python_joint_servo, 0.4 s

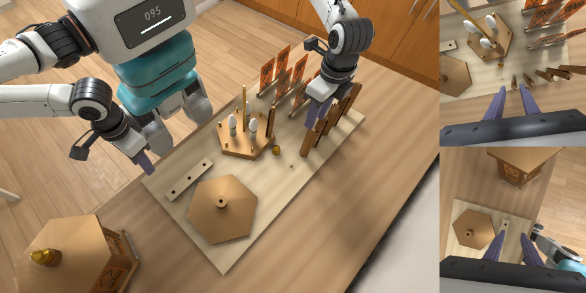R joints 132 58 -127 123 -72 79 136, 372 -260 213, 0 0 -100, -98 -18 0, 44. L joints 104 21 -106 57 107 -89 34, 596 178 214, -1 -1 -100, 1 100 -1, 38. Torso joints 367. Base. Camera 763 -265 781, -43 29 -85, 66 75 -8
right.servo_j([2.297, 1.009, -2.208, 2.138, -1.259, 1.387, 2.367])
right.gripper.move(0.044)
left.servo_j([1.808, 0.358, -1.842, 0.990, 1.869, -1.547, 0.589])
left.gripper.move(0.038)
torso.move(0.367)
base.move(0.000, 0.000, 0.000)

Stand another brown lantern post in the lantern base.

right.servo_j([2.297, 1.009, -2.208, 2.137, -1.258, 1.387, 2.366])
left.servo_j([1.778, 0.341, -1.849, 0.953, 1.850, -1.521, 0.625])
